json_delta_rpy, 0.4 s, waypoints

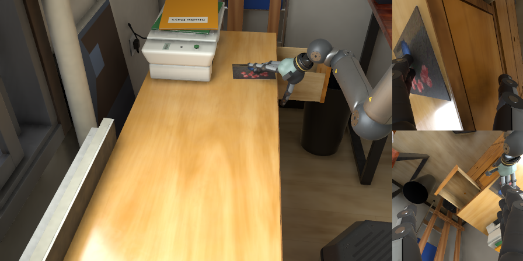R 557 -103 1159, 0 0 -100, 0 100 0, 126, tips 0 -75 145, 23 74 147, 0 74 147, -23 74 147. L 604 136 786, 61 21 -76, -72 -27 -64, 126, tips 0 76 145, 23 -74 146, 0 -74 146, -23 -103 129. Camera -222 1063 1571, 63 -46 -63, -60 -80 -2

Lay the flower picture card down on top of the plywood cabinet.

{"right": {"position": {"x": 0.6, "y": 0.2, "z": -0.2}, "rotation": {"roll": 0.1, "pitch": 0.3, "yaw": -0.1}}, "left": {"position": {"x": 1.1, "y": -0.9, "z": 0.1}, "rotation": {"roll": 0.0, "pitch": 0.1, "yaw": 0.0}, "grip": 0.92, "thumb": {"thumb_x": 0.0, "thumb_y": -0.2, "thumb_z": 0.1}, "index": {"index_x": 0.0, "index_y": 5.3, "index_z": 2.1}, "middle": {"middle_x": 0.0, "middle_y": 5.0, "middle_z": 2.0}, "ring": {"ring_x": 0.0, "ring_y": 0.2, "ring_z": 0.4}}}
